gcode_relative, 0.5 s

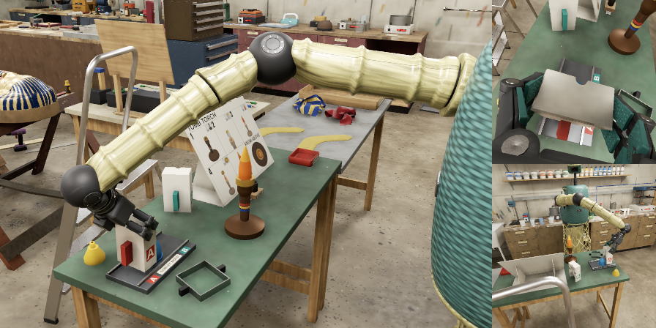R 856 78 153, 5 -65 -76, -100 2 -8, 88. Camera 218 790 733, 39 -83 -41, -90 -43 1

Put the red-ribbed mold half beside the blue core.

G91 G1 X0.3 Y-2.0 Z-2.2 A0.0 B0.0 C0.0 S75.0
